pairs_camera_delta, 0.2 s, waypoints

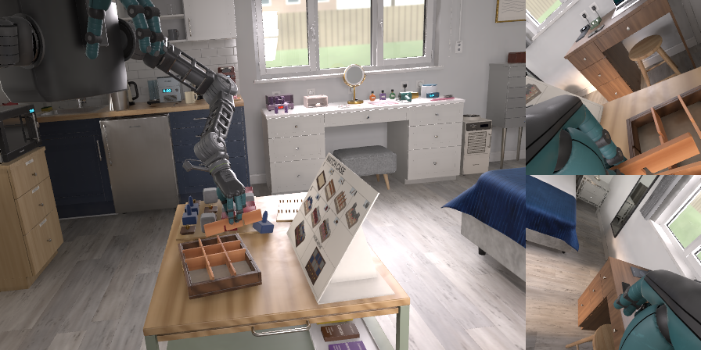R -193 -176 599, 7 96 28, 91 6 -41, 96, tips 15 -12 123, 21 106 124, 4 106 125, -13 107 122. L -85 124 1233, 15 96 24, -52 -13 84, 0, tips 14 -37 125, 23 -51 126, 7 -54 125, -10 -43 55. Base. Camera 590, -7 -96 -28

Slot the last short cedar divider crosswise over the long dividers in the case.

R: position x=+0 y=+0 z=+0 thumb thumb_x=+0 thumb_y=+0 thumb_z=+0 | L: position x=-19 y=+18 z=-51 rotation rx=+0.6 ry=+6.3 rz=+1.6 grip=-1 thumb thumb_x=+3 thumb_y=-14 thumb_z=-4 index index_x=+0 index_y=+3 index_z=-1 middle middle_x=-1 middle_y=+4 middle_z=-2 ring ring_x=+0 ring_y=+0 ring_z=+0 | base forward=+0 left=+0 turn_left=+0.0
